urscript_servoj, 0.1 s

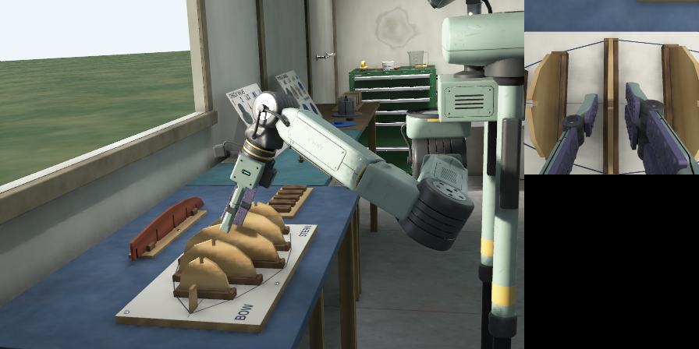R joints -93 85 63 124 92 93 -28, 635 218 110, 44 0 -90, -2 -100 0, 30. Torso joints 618. Base. Camera 252 1395 477, 25 -94 -22, -97 -24 -6
servoj([-1.6278, 1.4831, 1.0946, 2.1649, 1.5992, 1.6187, -0.4880])
rq_move(191)
set_torso([0.618])
set_base([0.000, 0.000, 0.0000])

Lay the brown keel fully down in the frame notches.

servoj([-1.5608, 1.5356, 1.0247, 2.0958, 1.5198, 1.6607, -0.4338])
set_base([0.000, 0.000, -0.0002])
